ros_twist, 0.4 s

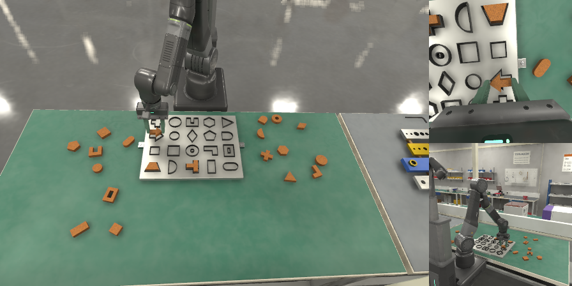R 359 -187 59, 14 0 -99, 0 -100 0, 47. Base. Camera 1004 -47 853, -59 9 -80, 6 100 7

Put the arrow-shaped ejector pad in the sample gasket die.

twist: {linear: {x: -0.001, y: -0.004, z: -0.024}, angular: {x: 0.00, y: 0.00, z: 0.00}}
gripper: {position: 0.037}
cmd_vel: {linear: {x: 0.000, y: 0.000}, angular: {z: 0.000}}
